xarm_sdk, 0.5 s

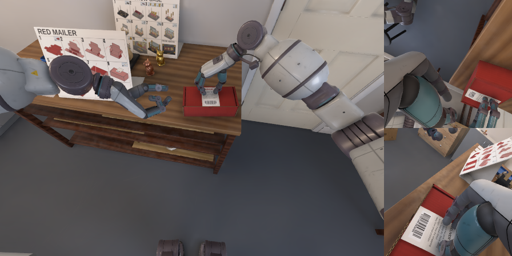R 720 -63 873, 1 2 -100, -2 100 2, 32, tips 20 32 153, 30 83 155, 6 87 156. L 594 108 968, 57 -81 -12, 56 28 78, 5, tips 21 -40 153, 24 -76 155, 9 -54 93. Base. Camera 215 2 1346, 54 2 -84, 3 -100 0
right.set_servo_cartesian([720.4, -63.1, 872.8, 179.1, 0.3, -179.0])
right.set_gripper_position(229)
right.move_thumb(19.6, 32.5, 153.1)
right.move_index(29.9, 83.1, 154.8)
right.move_middle(6.3, 86.9, 155.6)
left.set_servo_cartesian([594.0, 107.5, 968.4, 98.4, 37.9, 40.5])
left.set_gripper_position(38)
left.move_thumb(21.2, -39.7, 153.4)
left.move_index(23.6, -76.4, 154.8)
left.move_middle(8.9, -54.4, 92.9)
base.move(0.0, 0.0, 0.0)

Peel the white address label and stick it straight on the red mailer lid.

right.set_servo_cartesian([702.2, -63.3, 867.1, 179.1, 3.3, -179.0])
right.set_gripper_position(216)
right.move_thumb(23.8, 33.3, 153.9)
right.move_index(30.0, 83.0, 154.8)
right.move_middle(6.4, 84.6, 155.6)
left.set_servo_cartesian([594.5, 107.4, 968.1, 98.4, 37.9, 40.6])
left.set_gripper_position(41)
left.move_thumb(21.1, -40.4, 153.4)
left.move_index(23.0, -76.9, 154.7)
left.move_middle(8.8, -54.6, 92.3)
base.move(0.0, 0.1, 0.0)
